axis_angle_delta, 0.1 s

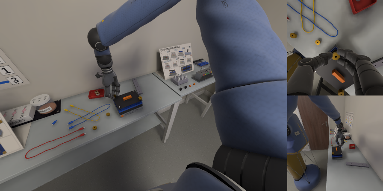R 705 -60 123, 1 0 -100, 78 -63 1, 12, tips 0 -19 176, 15 14 177, -15 17 178. Base. Camera 134 -37 592, 69 -29 -66, -39 -92 0

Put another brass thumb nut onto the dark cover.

position: 0.0 0.0 -0.3; gripper: 0.1; thumb: 0.0 1.2 -0.5; index: 0.0 -0.6 -0.2; middle: 0.0 -1.3 -0.5
base: 0.0 0.0 0.0
